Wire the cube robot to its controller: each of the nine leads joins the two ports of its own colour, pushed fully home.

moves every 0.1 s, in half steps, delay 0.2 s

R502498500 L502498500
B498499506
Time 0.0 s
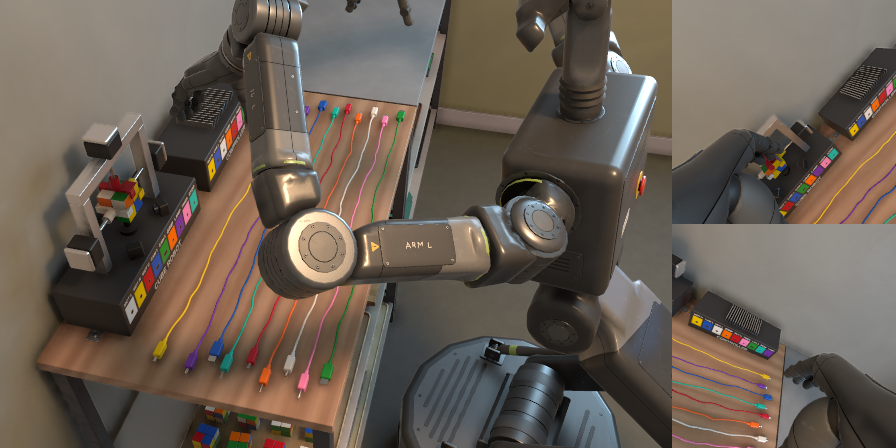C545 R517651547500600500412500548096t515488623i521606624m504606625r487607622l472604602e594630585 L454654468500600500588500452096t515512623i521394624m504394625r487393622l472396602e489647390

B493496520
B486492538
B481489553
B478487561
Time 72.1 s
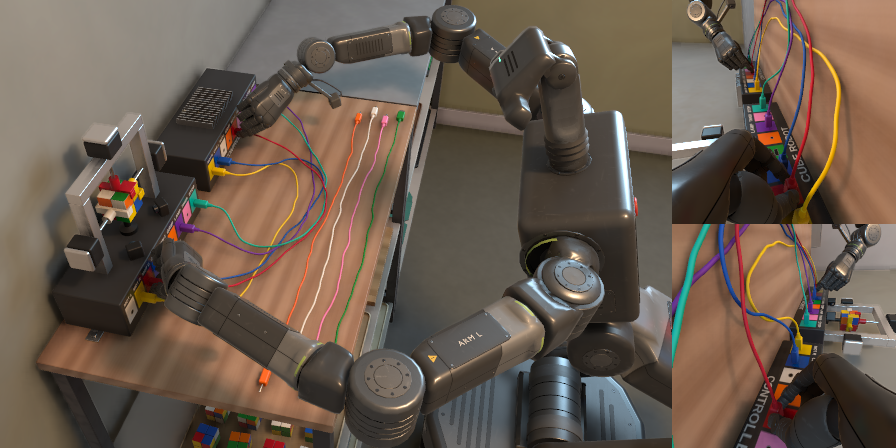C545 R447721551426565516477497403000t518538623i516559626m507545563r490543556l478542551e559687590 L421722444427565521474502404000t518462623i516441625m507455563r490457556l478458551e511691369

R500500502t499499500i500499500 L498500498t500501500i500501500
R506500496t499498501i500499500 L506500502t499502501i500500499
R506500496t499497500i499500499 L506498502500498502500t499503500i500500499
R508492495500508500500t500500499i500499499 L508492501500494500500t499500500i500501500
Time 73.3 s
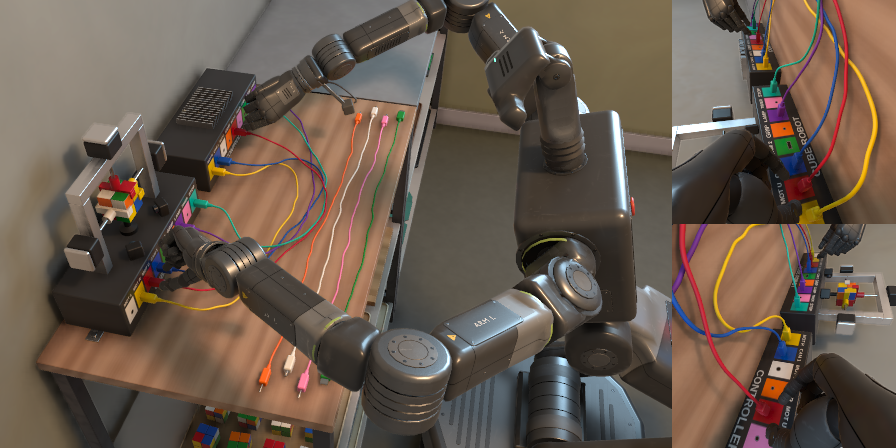C545 R454715550434565538449499414013t516528624i515567625m507544569r490541561l479539556e565667587 L427715442424565497505502400013t515473624i515433625m507457569r490459562l478460556e518674365

R581474516500546500500i500499500r500500502l500500502 L567476457500454500500m499499503
R606480526500552500500m500500502r500500502 L584480439498446500500l500500502
R623490539500558500500r500500502 L591488425498440500500e533520457
R624500545502558498500 L590496421500440500500m500499501e527526464
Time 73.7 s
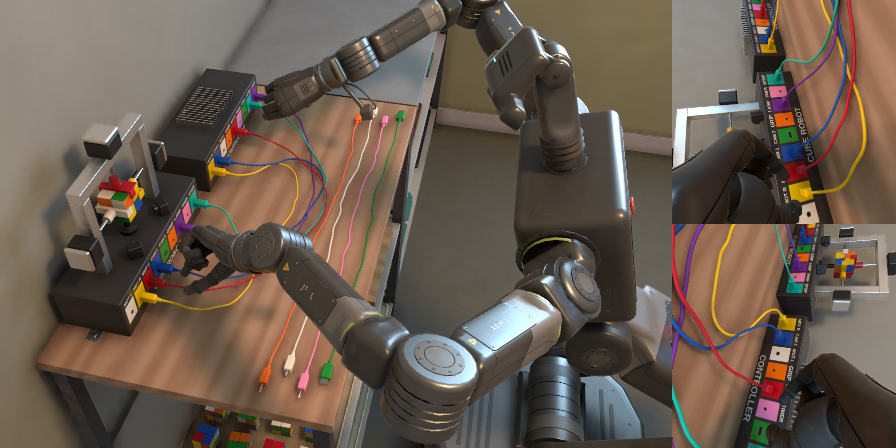C545 R467711554447565555427499432013t515527624i515566626m507545572r490541564l478539559e570666590 L439711435428565476532501405012t515472624i515433625m506457573r490460566l478460558e524670360

R620512549502558498500m499499501r500500501e536516519 L586512417500440500500l501501501e524520472
R614522549502558498500 L578522418498440498500
R598532547500560498500 L565530429498440498500
R577536538500560496500 L550534444498440498500
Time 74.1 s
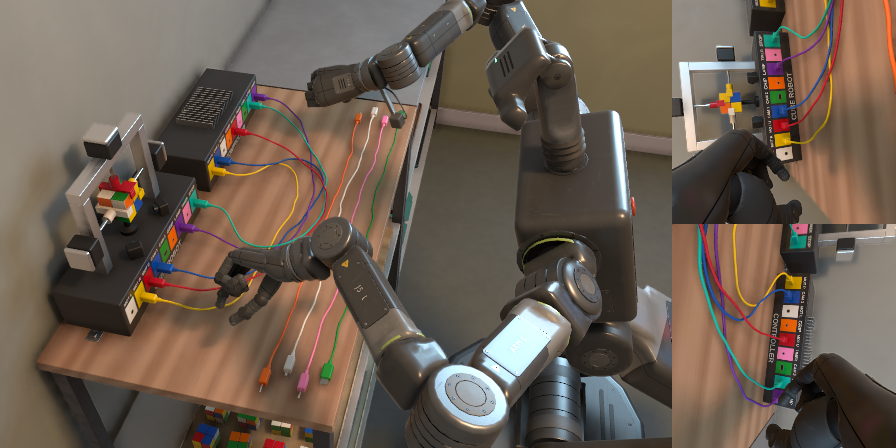C545 R492711563471564571407498464013t515527624i515566626m506544574r490540565l478539559e580667595 L457711418442564450566502425012t515472624i515434625m506457574r490460566l479461560e531674352

R552538528500560496500 L535538461498440498500
R536536521502556496500e442488474 L522536472498442498500e454478554
R521528514502548496500e446478470 L513528483498450498500
R513520507502536498500e456482475 L507518489498462498500
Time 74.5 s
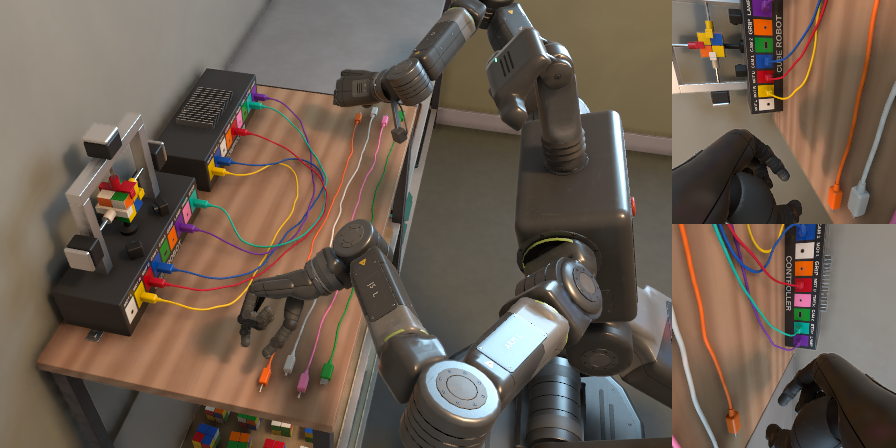C545 R506718571501565576400499502012t515527624i515566626m506544574r490540566l478539559e579669595 L467718408466564432590502456012t515472624i515434625m506457574r490460566l479461560e529675354

R506508502500520500500 L506508496498478498500
R504504500
R502498500500502498500 L502500500
hold
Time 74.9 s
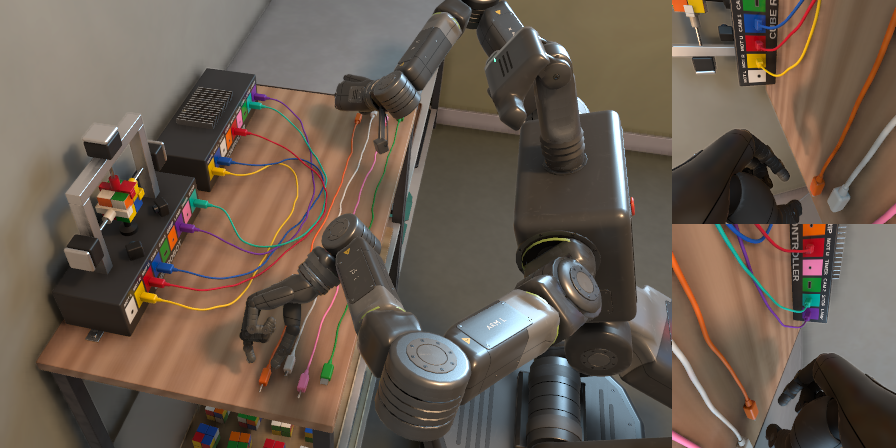C545 R509721572517564575403499523012t515527624i515566626m506544574r490540566l478539559e571667591 L469721405482564425597501477012t515472624i515434625m506457574r490460566l479461560e522671361

hold
hold
R502518502i500498499 L498516500t500498500i500502500
R502534502t500504499i501494498m500500499r500500499 L496532500t500493499i501506499m500500499r500500499l500499498
R500544502t500501500i500499500m501500500r500500501 L496542500t500498500i500502500m500500501r499500500l500500499
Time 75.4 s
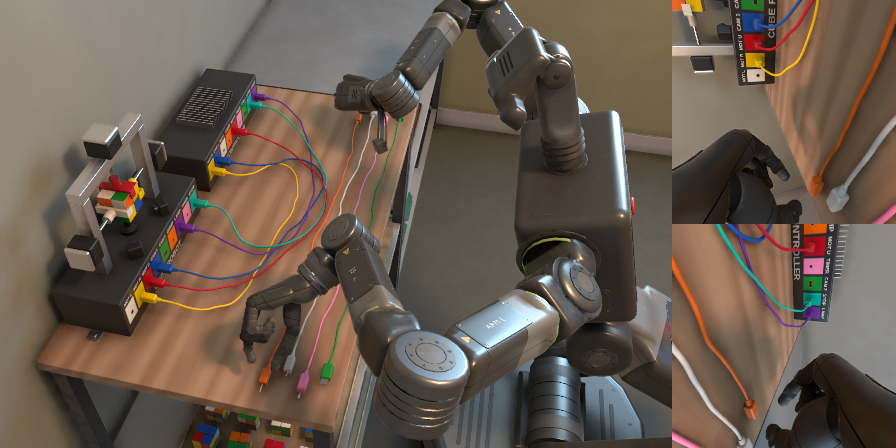C545 R509721572518564575403500524012t515527624i515566626m506544574r490540566l478539559e571666591 L469722405482564425597500477012t515472624i515434625m506457574r490460566l479461560e522671362

R500536500t500501500i500499500r500500501 L498536502t500495499i500505499m500500499r500500499l500500499
R502524500t500504499i500497499m500500498r500500499l501500499 L500524502t500498500i500503500m500500501r500500501l500500501
R502512500t500503501i500498501m499500500r500499500l500500501 L500514500t501501500
R502504500i500498501r500500501 Li500503501
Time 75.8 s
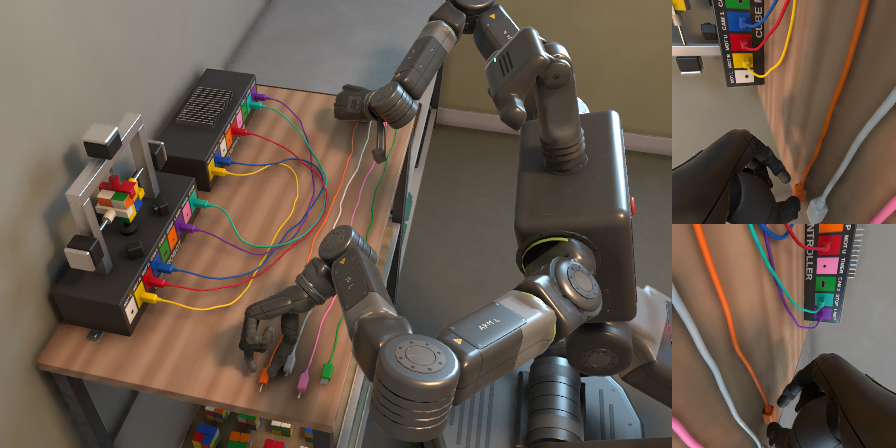C545 R509729573518564575403500524009t515529624i516563625m507543574r490540566l478539559e568670591 L468729406483564425597500477007t514469624i516437625m506457574r490460566l479461559e520674363

Rt500502501i500499501r500500501l500500501 Li500503501
R502500500t500504500i501495500m500500501 Li500504500
R500498500500498500500t500505500 L502498500i501506500
R500484498500490500500t500505500i501494500 L502484504500508500500i501507499
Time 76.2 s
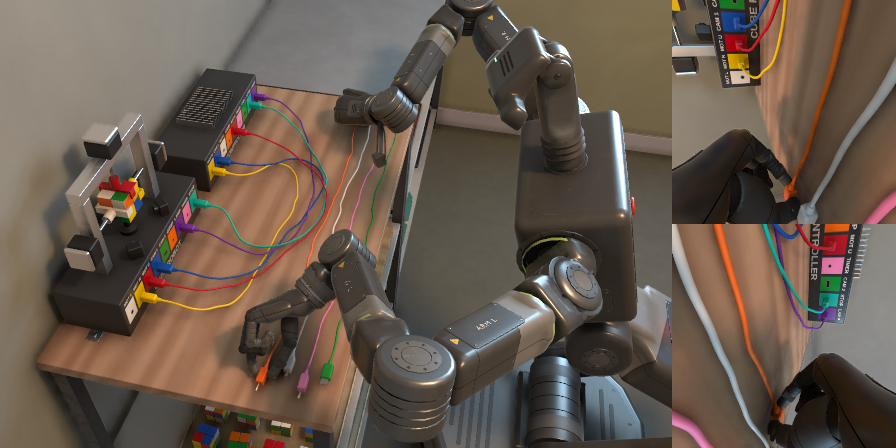C545 R509730573518564575403500524005t515532625i516561626m506543574r490540566l478539560e568671591 L468730406482564425597500477005t515469624i516441626m506457575r490460566l479461560e519675363

R498466494498480500500t500503499i500496499e531486510 L501466508500520500500i501507499
R489446489498466502500t501507497i501492497m500500498r500500498l500500498e545482513 L497446518502534500500t501495499i501504498m500500499r500500499
R481440481500456502500i501493497m500500497r500500497l501500497e549484514 L494438529502544500500t501491498i501505498m500500497r500500497l500500497
R464440471500450502500i501495498r500500497e541488513 L488438549502552500500t501492498i501503498
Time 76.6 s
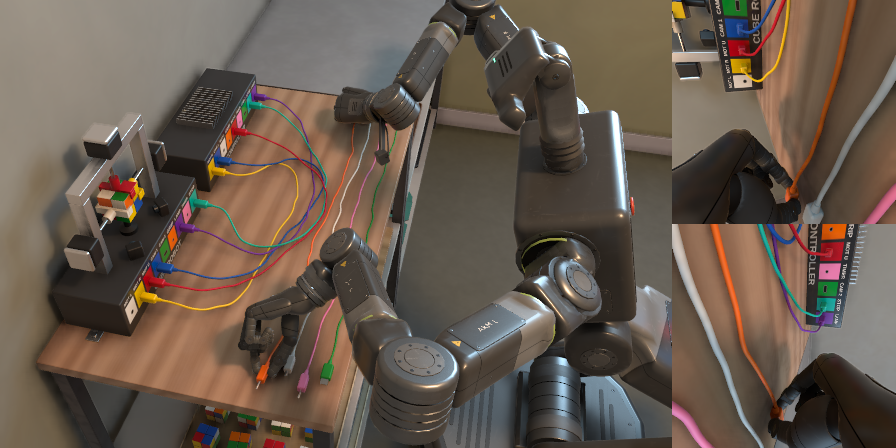C545 R508728572514564575402500518002t515534625i516559627m506543574r490540566l478539560e570670592 L467728407478564426596500472005t515471624i516446626m506457575r490460566l479461560e521675361

R449446462500448500500i501494498m500500497r500500497l501501497e524488504 L477446568500552500500i501505498m500500497r500500497l501500497
R428454449498448500500t501508498i501492498m500500497r500500497 L467454591500552500500t501493498i501507497m500500497r500500497l501499498
R417468442498448500500t500509498i501491497m500500497r500500497l500500498 L462468607500552500500t501492498i501509497m500500497r500500497l501499498e477480534
R407482437498448502500t501510497i502490496m500500497r500500497l500500498 L459482615502552502500t501491498i501510497m500500497r500500497l500500498e469482544
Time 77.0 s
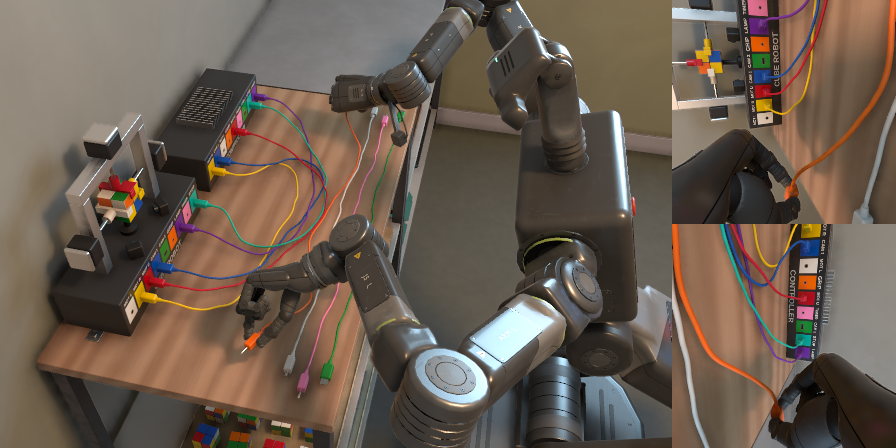C545 R501717567489564576401500486001t515535624i516558626m506544571r490540563l479539557e578667594 L464717416456564437582500443003t515469624i517445626m506457572r490460563l479461557e526672357

R405492435500448502500t501512497i502489496m500500497l500500498 L455492620502552502500t501490497i502511496m500500497r500500497l500500498e465486547
R403500437498448502500m500500497r500501497l500501498 L453502616502552500500t501489497m500500497l500500498e463496547
R403506441498448502500m500500497l500501498 L451508614502552500500m500500497r500499497l500499498e462504549
R406516449498446502500m500500497r500501498l500501498 L448516602502552500500m500500497l500499498e463512547
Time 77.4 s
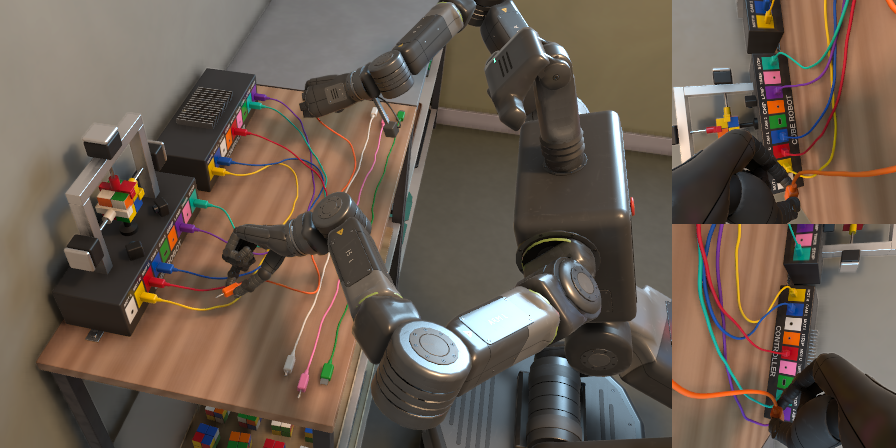C545 R482713554464565567412500453001t515534624i516558625m506544568r490540560l479540554e573666591 L454713438437564456558500418003t515469624i516445626m506456568r490460560l479460554e521669365

R413522459498448502500 L449520590502552502500e469510542
R426526474498448500500t502511496m500501498r500501499l500501499 L453524568502554500500m500499498r499499499l500499499e478512530
R443526484498448500500e483504491 L461526547502552500500e484506523
R463524495498454502500e485494487 L472524524502544500500
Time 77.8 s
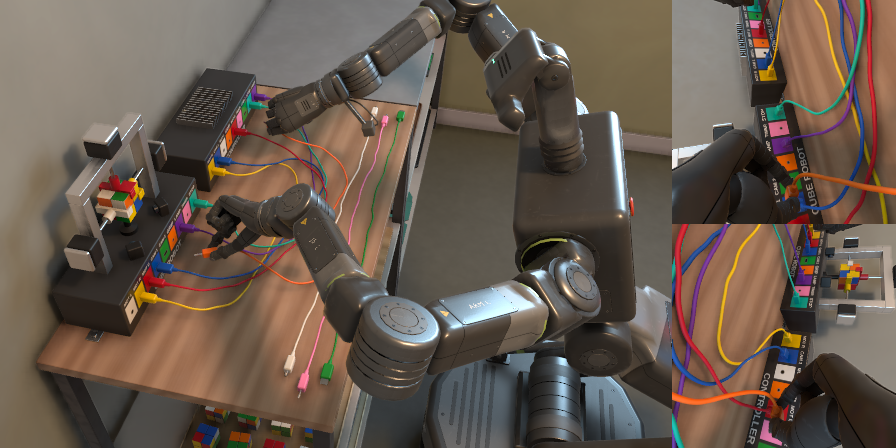C545 R463715543443565550433499425001t515535624i516558626m506544564r490541557l478541552e564668588 L443715459426565480526500404002t515469624i517446625m506456564r490459557l478459552e514669374

R478516502498464502500r499501499e491500493 L481518512502536502500t502489497r500499499l500500499e490506507
R484510505500470502500e492526507 L484512503502532502500e492528495
R488510503500472502500t501507498i500492498r499501499e491556517 L486512499502530502500t501492498i500507498r500498499
R492512503500472502500t501504499i500495499m500500501r500500501l501499501e494574523 L490510499500528500500t501495499i500504499m500500501r500499501l501500501
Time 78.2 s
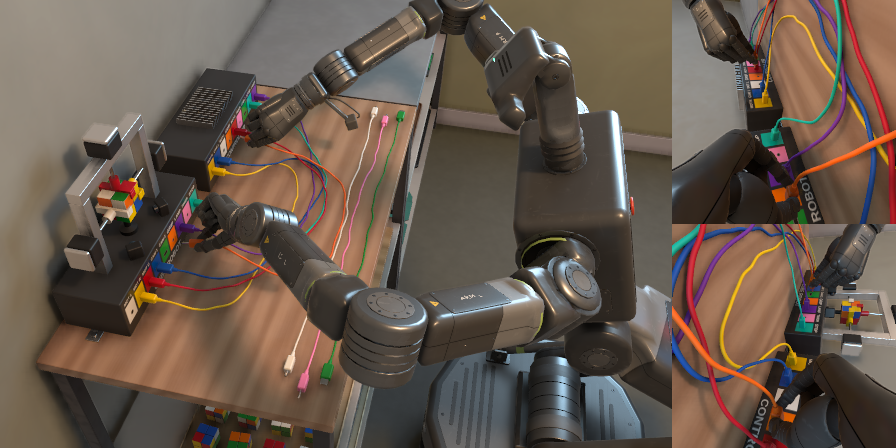C545 R454720540430565530459498409001t515535624i516558626m506545563r490542556l478542551e562667586 L436720467424565504496501400003t515469624i517446625m506455563r490458557l478458551e512670377

R496508502500478502500m500499502r500500502 L494508500500520500500m500500502r500500502l501501502
R498502502t501506499i501493498l501499502 L498500500
R500496500500496500500t501505499i501494498 L500498502500504502500m500501502r500501502l500501502
R500496500m500500501r500500501
